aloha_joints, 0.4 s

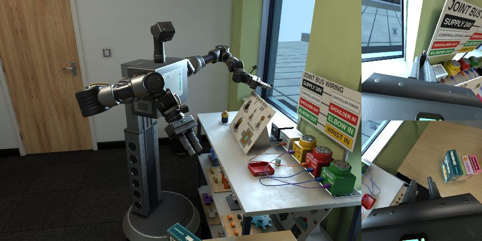R joints 128 78 -108 118 -76 -19 -40, 529 -527 1134, 67 -16 -73, -23 -97 0, 29. L joints 125 75 -134 131 -24 -58 -58, 575 441 1122, 94 16 -31, 17 -99 0, 12. Torso joints 748. Base. Camera 912 -1306 1601, -45 81 -38, 88 48 -2
[2.189, 1.303, -2.339, 2.291, -0.410, -1.004, -1.012, 0.11, 2.228, 1.360, -1.885, 2.059, -1.328, -0.324, -0.704, 0.26, 0.748, 0.000, 0.000, 0.000]

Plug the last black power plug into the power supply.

[2.200, 1.325, -2.337, 2.297, -0.431, -1.005, -1.008, 0.00, 2.222, 1.348, -1.884, 2.054, -1.322, -0.324, -0.700, 0.26, 0.748, 0.000, 0.000, -0.003]
